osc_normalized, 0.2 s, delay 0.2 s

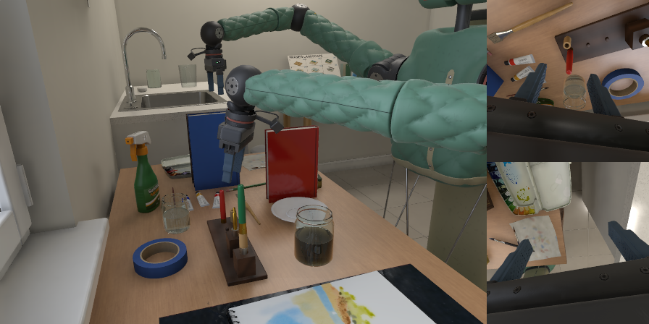R 659 -555 268, 0 0 -100, 0 -100 0, 110. L 816 36 146, 15 -13 -98, 65 76 0, 60. Base. Camera 1076 780 439, -34 -88 -32, -93 38 -4

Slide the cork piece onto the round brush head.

[0.000, 0.000, 0.000, 0.000, 0.000, 0.000, -1.00, -0.001, -0.001, 0.002, 0.001, 0.002, 0.005, -0.09, 0.000, 0.000, 0.000]
